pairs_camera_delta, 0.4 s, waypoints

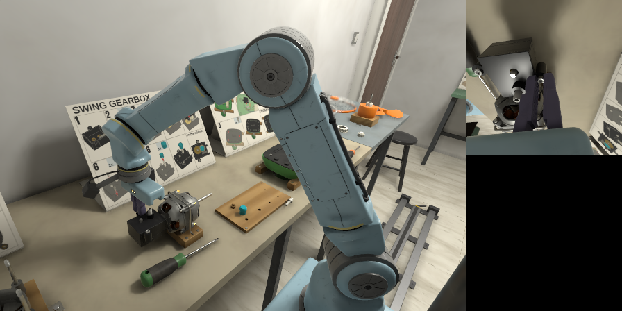R -226 122 630, -7 88 47, -78 -34 52, 8. Base. Camera 509, 7 -88 -47

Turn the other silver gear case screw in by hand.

position x=+3 y=-1 z=+2 rotation rx=-3.7 ry=+45.0 rz=+23.9 grip=-8 | base forward=+0 left=-1 turn_left=+0.0
